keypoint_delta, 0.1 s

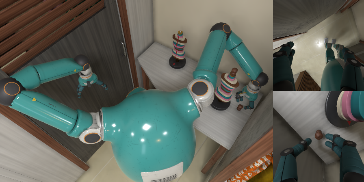R 518 1043 576, 0 100 0, -30 0 95, 37, tips 0 -28 145, 12 27 147, -12 26 147. L -323 836 583, -9 100 4, 96 8 28, 126, tips 0 75 145, 12 -74 147, -12 -74 147. Base. Camera 1113, -9 82 56, 99 10 0

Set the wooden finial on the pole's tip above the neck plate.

R500516500t500500499i500500500m500500500 B500500500
